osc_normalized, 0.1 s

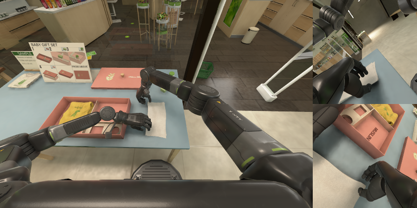R 521 65 47, 0 -37 -93, 0 93 -37, 27, tips 15 26 125, 21 68 125, 4 68 125, -12 69 122, -28 70 109. L 321 66 46, -1 -38 -92, 0 92 -38, 27, tips 15 -26 124, 21 -68 125, 4 -68 125, -13 -68 121, -28 -70 109. Base. Head 0 52. Camera 75 1 615, 60 0 -80, 0 -100 0

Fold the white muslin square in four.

[-0.001, 0.002, 0.040, 0.033, 0.003, -0.001, 0.44, 0.000, 0.000, 0.000, 0.000, 0.000, 0.000, 0.000, 0.000, 0.000, 0.000, 0.000, 0.000, 0.000, 0.000, 0.000, 0.001, 0.000, 0.044, 0.037, 0.003, 0.000, 0.44, 0.000, 0.000, 0.000, 0.000, 0.000, 0.000, 0.000, 0.000, 0.000, 0.000, 0.000, 0.000, 0.000, 0.000, 0.000, 0.000, 0.000, 0.000, 0.000, 0.000]
